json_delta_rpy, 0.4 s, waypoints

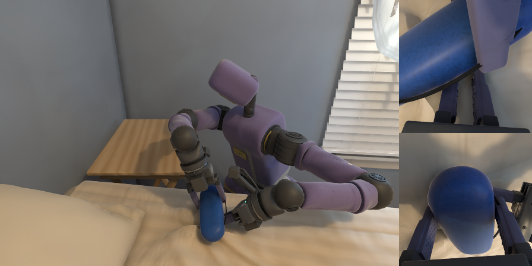R 437 144 747, -17 37 -92, -70 61 37, 58. L 431 187 712, 46 -63 -63, -89 -34 -31, 14. Camera 747 487 1172, -56 -70 -45, -78 63 0

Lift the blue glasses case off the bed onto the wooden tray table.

{"right": {"position": {"x": -1.4, "y": 0.0, "z": 0.5}, "rotation": {"roll": -0.4, "pitch": 0.3, "yaw": 0.2}, "grip": 0.71}, "left": {"position": {"x": 0.2, "y": 2.6, "z": 1.2}, "rotation": {"roll": 2.4, "pitch": -2.1, "yaw": -2.2}}}
